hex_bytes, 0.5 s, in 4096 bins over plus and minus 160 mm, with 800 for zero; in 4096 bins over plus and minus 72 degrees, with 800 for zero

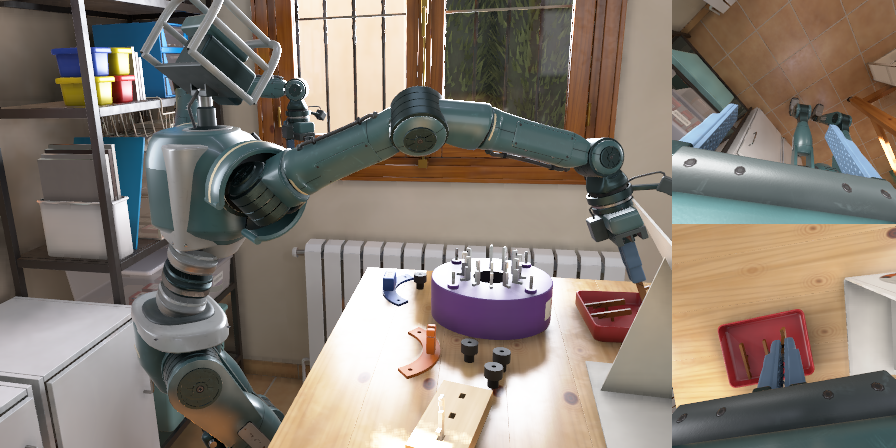R 489 354 906, 35 93 -9, -16 -3 -99, 4. L -111 278 1650, 0 100 0, 48 0 -88, 110. Base. Camera 465, -1 27 96, 100 3 0

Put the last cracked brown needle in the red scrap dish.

80080787A7FF80C819FFF800800800800800800000800800800
